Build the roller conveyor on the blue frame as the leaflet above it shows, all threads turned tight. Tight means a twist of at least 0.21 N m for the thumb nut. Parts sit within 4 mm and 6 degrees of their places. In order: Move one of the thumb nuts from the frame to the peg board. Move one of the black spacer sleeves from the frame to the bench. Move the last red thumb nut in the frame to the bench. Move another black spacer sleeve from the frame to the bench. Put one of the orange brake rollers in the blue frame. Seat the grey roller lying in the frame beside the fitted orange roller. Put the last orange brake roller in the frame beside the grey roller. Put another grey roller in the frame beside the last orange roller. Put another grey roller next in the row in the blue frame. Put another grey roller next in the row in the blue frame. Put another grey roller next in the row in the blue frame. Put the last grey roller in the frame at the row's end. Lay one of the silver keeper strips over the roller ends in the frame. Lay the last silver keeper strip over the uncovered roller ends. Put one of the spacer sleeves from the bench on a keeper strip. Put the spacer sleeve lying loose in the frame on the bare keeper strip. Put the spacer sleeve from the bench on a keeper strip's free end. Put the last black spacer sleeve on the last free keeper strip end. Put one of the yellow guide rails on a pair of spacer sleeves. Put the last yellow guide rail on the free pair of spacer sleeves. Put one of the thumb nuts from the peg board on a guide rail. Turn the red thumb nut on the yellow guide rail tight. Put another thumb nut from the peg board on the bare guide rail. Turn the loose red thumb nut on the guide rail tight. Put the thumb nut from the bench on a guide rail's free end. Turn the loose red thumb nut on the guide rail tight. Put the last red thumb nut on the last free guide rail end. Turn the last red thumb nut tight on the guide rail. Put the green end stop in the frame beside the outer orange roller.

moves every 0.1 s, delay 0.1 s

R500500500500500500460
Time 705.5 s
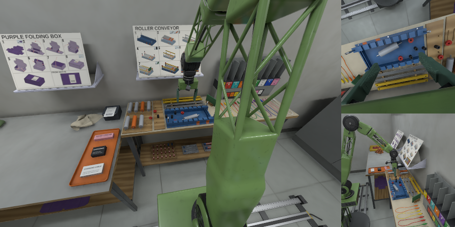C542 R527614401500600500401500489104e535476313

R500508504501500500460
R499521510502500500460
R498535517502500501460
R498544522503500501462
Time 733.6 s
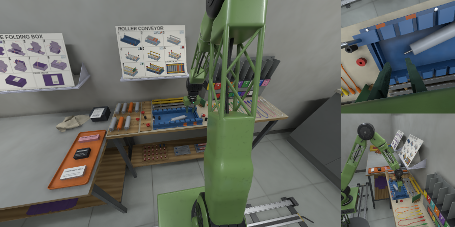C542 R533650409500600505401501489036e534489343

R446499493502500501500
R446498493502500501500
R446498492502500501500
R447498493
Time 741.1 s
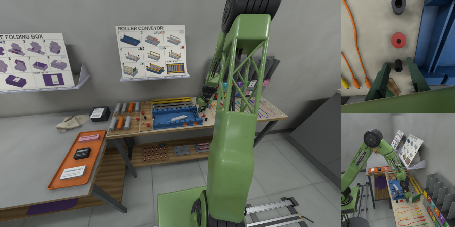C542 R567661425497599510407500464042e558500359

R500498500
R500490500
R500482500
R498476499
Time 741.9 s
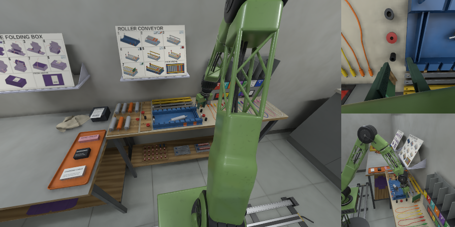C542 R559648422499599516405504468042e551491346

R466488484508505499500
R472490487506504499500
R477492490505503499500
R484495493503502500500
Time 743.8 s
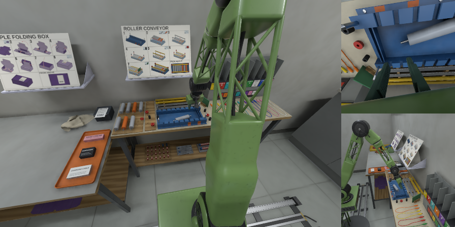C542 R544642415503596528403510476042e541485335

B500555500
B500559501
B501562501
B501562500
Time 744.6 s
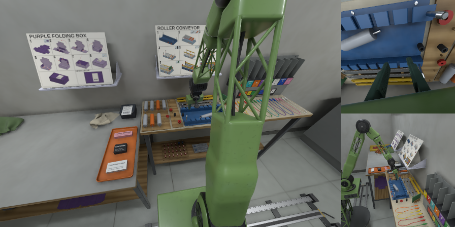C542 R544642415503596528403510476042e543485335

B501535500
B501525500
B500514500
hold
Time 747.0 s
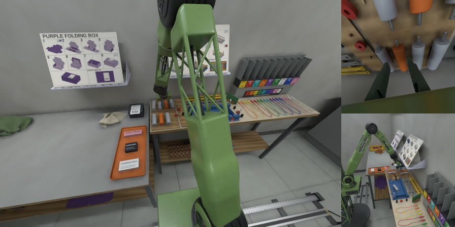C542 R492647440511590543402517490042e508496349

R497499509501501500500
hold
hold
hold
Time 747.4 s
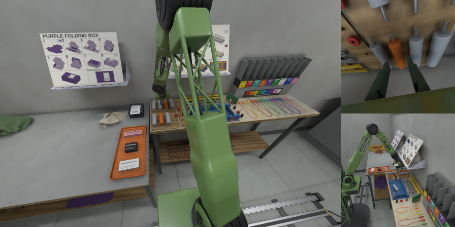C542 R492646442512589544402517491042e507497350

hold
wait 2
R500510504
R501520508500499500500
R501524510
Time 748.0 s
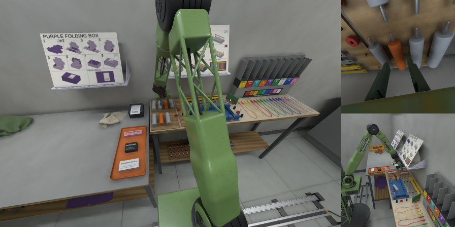C542 R492651444511589544402517490042e507499354

R502520508
R501515506
R501511504
R500504502500500500500
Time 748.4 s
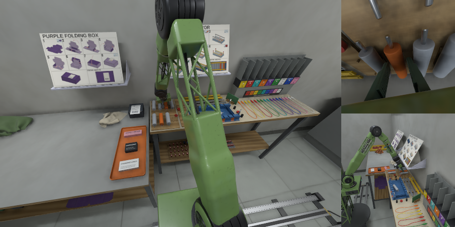C542 R493658447511589544402517490042e506504360

hold
hold
hold
R500500500500500500480
hold
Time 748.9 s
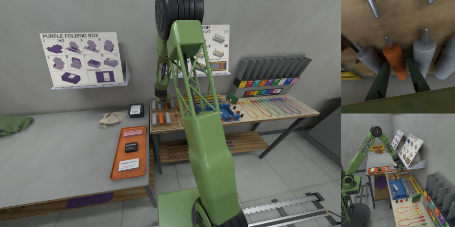C542 R492658447511589544402517490041e505504360

hold
hold
hold
hold
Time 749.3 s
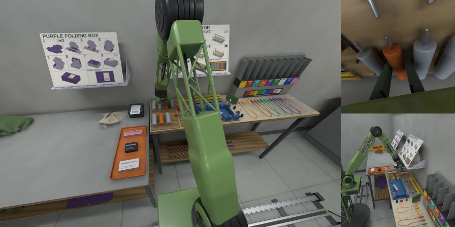C542 R493658447511589544402517490031e505504360

R499494497
R499484491
R505474481500500499500
R516470471500500497500
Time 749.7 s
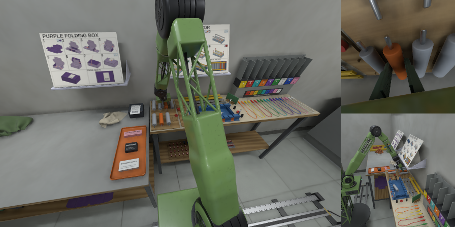C542 R492653444512589544402518490031e507500354

R528471468500500496500
R540475472501500495500
R548480481501500495500
R553484490500500495500
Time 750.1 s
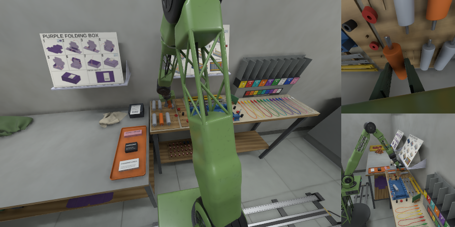C542 R505642432517588545403524490031e516489341

R555487495500500495500
R556488496500500495500
R556487496501501496500
R556487497501501496500
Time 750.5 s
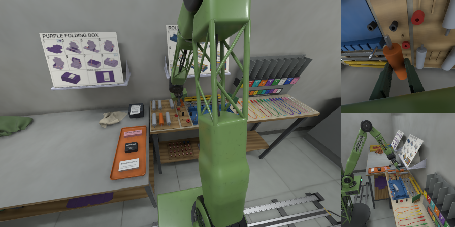C542 R529636428522587545405530490031e528485335

R556488497501500495500
R556490497501500495500
R553499497500500495500
R547511495500500495500
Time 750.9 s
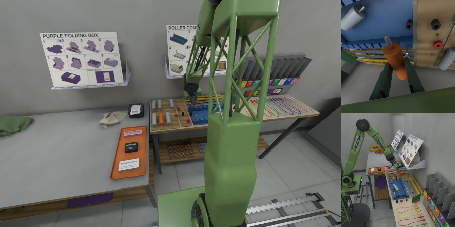C542 R554631426528585546407536490031e539483332

R536522496501500495500
R524525497501500496500
R514522497
R508516498500500499500
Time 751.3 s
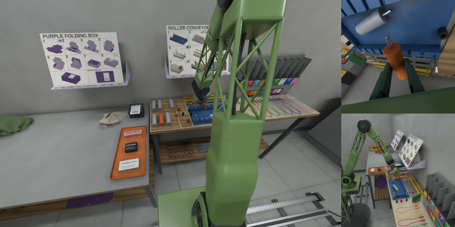C542 R568641424533583546410541490031e544487340

R504509499
R501504500
hold
hold
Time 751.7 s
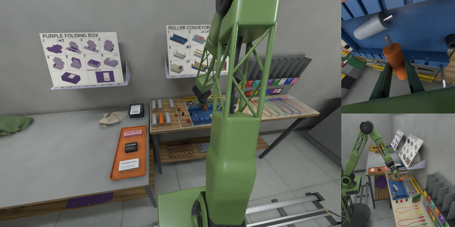C542 R569644424533582546410542490031e545489343

hold
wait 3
B500496500
B500485500
B499470500
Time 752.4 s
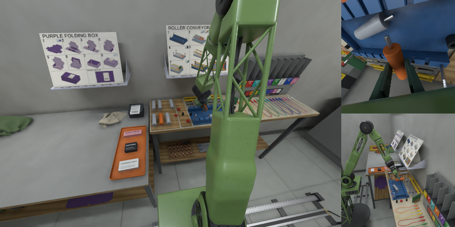C542 R569644424533582546410542490031e545488343

B499457500
B500450500
B500449500
B500455500
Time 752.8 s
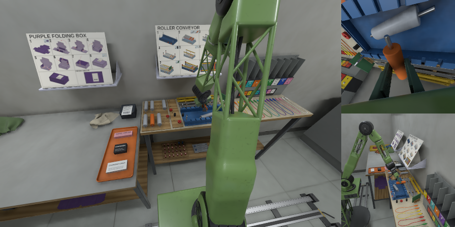C542 R569644424533582546410542490031e545489342

B500466500
B499482500
hold
hold
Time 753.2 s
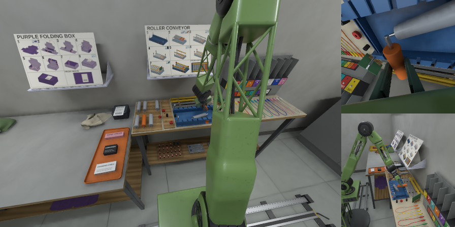C542 R569644424533582546410542490031e545489343

hold
hold
hold
hold
R511501496501500496500
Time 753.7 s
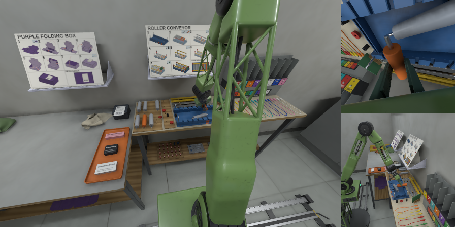C542 R569644424533582546410542490031e545489342

R523503492501500492500
R531504489502500489500
R534504488502500487500
R530504489502500488500
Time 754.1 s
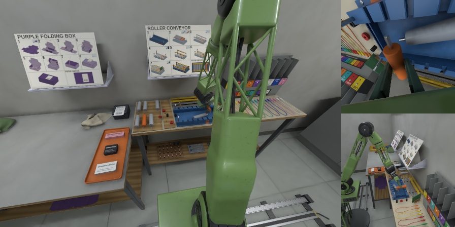C542 R579645420543577547416553490031e548490345

R524504491501500490500
R517502494501500493500
R511501496501500496500
hold
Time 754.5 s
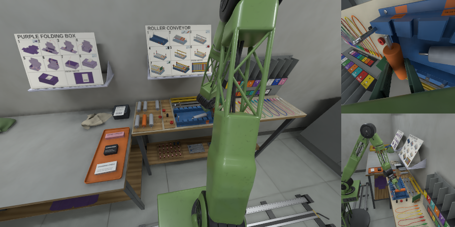C542 R588647416552570549423563491031e551493349

R501500499500501499500
hold
hold
hold
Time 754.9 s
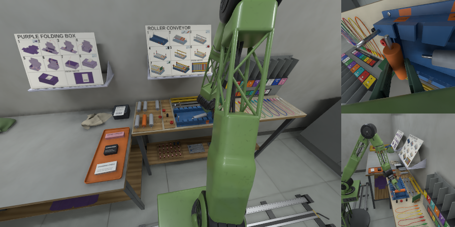C542 R589647416553569548424564492031e551493349

hold
hold
R501507500
R502513500500499500500
R501515500
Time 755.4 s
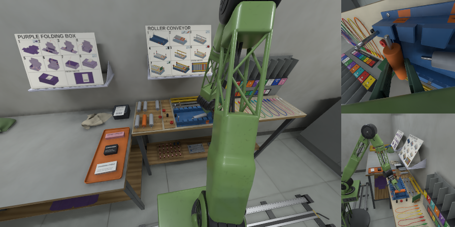C542 R590650416553570548424564491031e552495352

R500511499
R500509500
R500506500
R500503500
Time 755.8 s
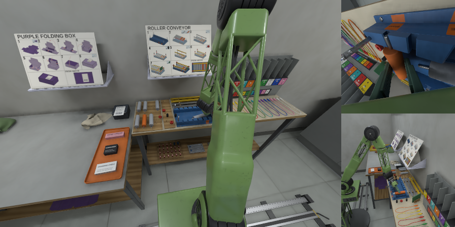C542 R590654416553570549424564491031e552498356

hold
hold
R500500499500500500511
hold
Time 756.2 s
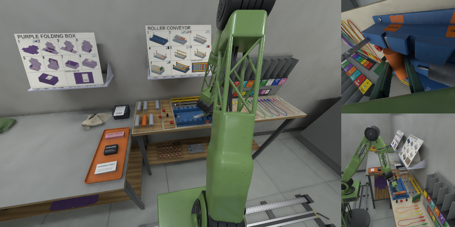C542 R590654416553569549424564491031e552498357

hold
hold
R499499499
R495492495
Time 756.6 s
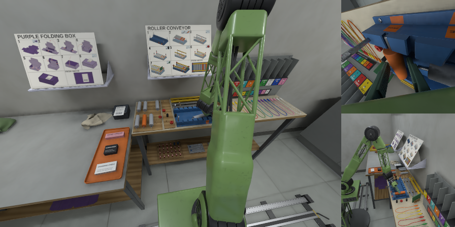C542 R589654415553569549424564491042e552498357

R492485491500502501500
R492483491500507504500
R493487493499512508500
R495491495499515510500
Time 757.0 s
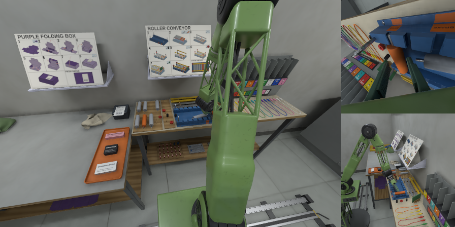C542 R586648412553573543420560499042e549492348

R496493497500516510500
R496496498500516510500
R495496497500516510500
R494498497499516510500
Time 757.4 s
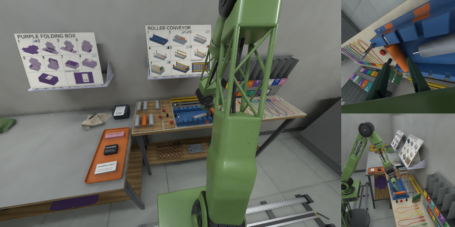C542 R584645411551580531414547519042e548489343

R493500498499516510500
R493500497499516510500
R492500497500516510500
R491501497500516510500
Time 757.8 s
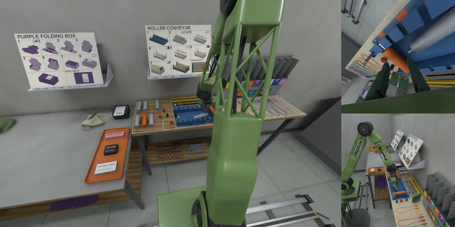C542 R581645410544588520415534540042e548488342

R490502497499516510500
R490502497499516510500
R490502498500516510500
R490502497500516511500
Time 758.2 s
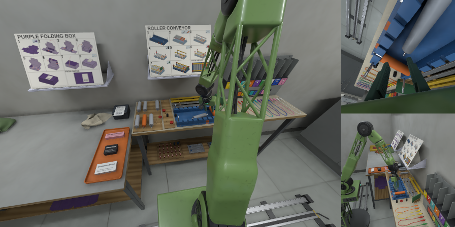C542 R576646409534593510423522560042e549488342

R489501498500516511500
R489501498499516510500
R488502498499516510500
R489502498500516510500
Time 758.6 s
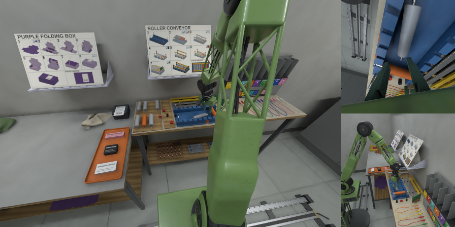C542 R572647408521598503437511577042e551489342

R489501498500516510500
R490501499499515510500
R490501500499514509500
R492501499500511508500
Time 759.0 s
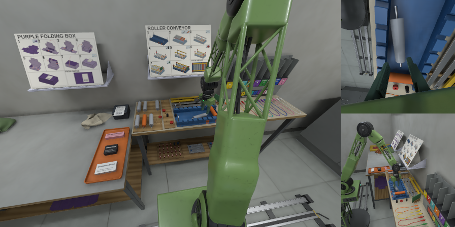C542 R567647408507600500455503589042e553489342

R493501499500509506500
R496500500500506504500
R497500500500504503500
hold
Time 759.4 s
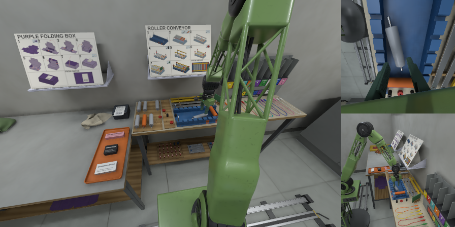C542 R565647408500600500464500593042e554489342

hold
hold
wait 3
R499510500
R499521500
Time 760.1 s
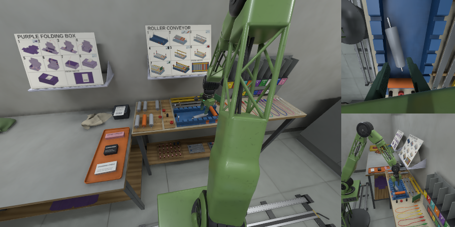C542 R565648408500600500464500593042e554490344

R499525501
R500522500500501500500
R500516499
R500511500
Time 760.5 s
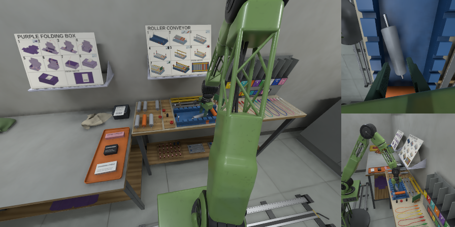C542 R564658407500600500465500594042e555494351

R500504500
hold
hold
hold
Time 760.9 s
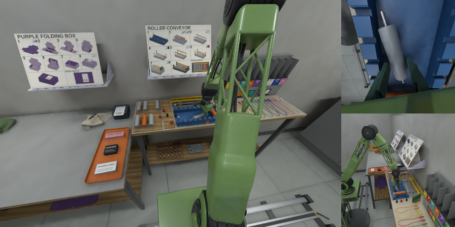C542 R564659408500600500465500594042e556495352

R500500500500500500480
hold
hold
hold
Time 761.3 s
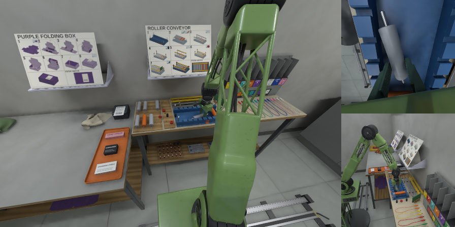C542 R564659407500600500465500594031e556495352

hold
hold
R499498500
R497489503
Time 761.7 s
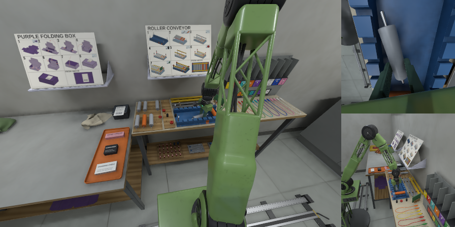C542 R564659407500600500465500594031e555495352

R496479505499499499500
R502476503498494497500
R510479501497489495500
R513485499496486493500
